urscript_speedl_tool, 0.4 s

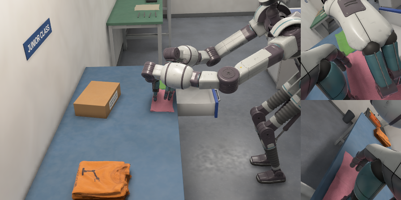R 72 1037 1839, -20 98 -1, -6 -2 -100, 90, tips 21 3 153, 30 113 154, 5 113 155. L -6 1041 1841, 1 100 1, -7 1 -100, 89, tips 21 -3 153, 30 -113 155, 6 -113 154. Base. Camera 1892, -2 51 86, 100 4 0

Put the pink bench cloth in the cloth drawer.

speedl(in_tool([0.000, 0.008, 0.026, 0.00, 0.05, 0.08]), a=5) # right
rq_move(62) # right
set_thumb([0.000, 0.000, 0.000]) # right
set_index([0.000, 0.000, 0.000]) # right
set_middle([0.000, 0.000, 0.000]) # right
speedl(in_tool([-0.004, -0.009, 0.023, 0.00, 0.00, 0.08]), a=5) # left
rq_move(64) # left
set_thumb([0.000, 0.000, 0.000]) # left
set_index([0.000, 0.000, 0.000]) # left
set_middle([0.000, 0.000, 0.000]) # left
set_base([0.000, 0.000, 0.000])
